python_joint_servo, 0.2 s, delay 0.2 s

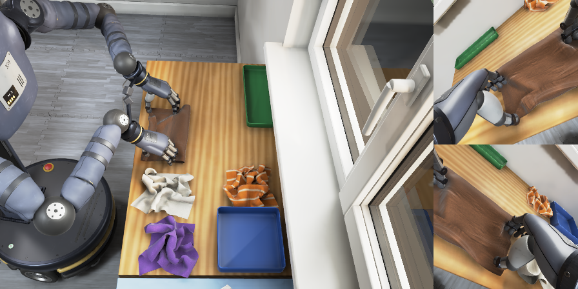R joints 65 22 -84 105 31 -80 76, 519 17 776, 1 5 -100, 99 16 1, 63, tips 15 8 124, 21 88 125, 4 84 125, -13 85 121, -28 87 109. L joints 39 53 -56 125 27 -82 71, 485 205 777, 2 -5 -100, -99 -15 -2, 73, tips 14 -5 124, 21 -94 125, 4 -92 126, -13 -91 122, -28 -93 108. Torso joints 592. Base. Camera 755 -698 1846, -4 59 -80, 99 14 5
right.servo_j([1.133, 0.377, -1.463, 1.837, 0.541, -1.389, 1.331])
right.gripper.move(0.063)
right.move_thumb(0.015, 0.008, 0.124)
right.move_index(0.021, 0.088, 0.125)
right.move_middle(0.004, 0.084, 0.125)
right.move_ring(-0.013, 0.085, 0.121)
right.move_little(-0.028, 0.087, 0.109)
left.servo_j([0.687, 0.920, -0.983, 2.189, 0.466, -1.438, 1.243])
left.gripper.move(0.073)
left.move_thumb(0.014, -0.005, 0.124)
left.move_index(0.021, -0.094, 0.125)
left.move_middle(0.004, -0.092, 0.126)
left.move_ring(-0.013, -0.091, 0.122)
left.move_little(-0.028, -0.093, 0.108)
torso.move(0.592)
base.move(0.000, 0.000, 0.000)

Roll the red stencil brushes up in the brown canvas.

right.servo_j([1.128, 0.379, -1.464, 1.851, 0.538, -1.399, 1.337])
right.gripper.move(0.075)
right.move_thumb(0.015, 0.002, 0.124)
right.move_index(0.021, 0.095, 0.125)
right.move_middle(0.004, 0.095, 0.125)
right.move_ring(-0.013, 0.090, 0.121)
right.move_little(-0.028, 0.092, 0.108)
left.servo_j([0.682, 0.921, -0.984, 2.193, 0.469, -1.441, 1.246])
left.gripper.move(0.084)
left.move_thumb(0.016, 0.001, 0.124)
left.move_index(0.021, -0.097, 0.125)
left.move_middle(0.004, -0.099, 0.125)
left.move_ring(-0.013, -0.094, 0.122)
left.move_little(-0.028, -0.095, 0.107)
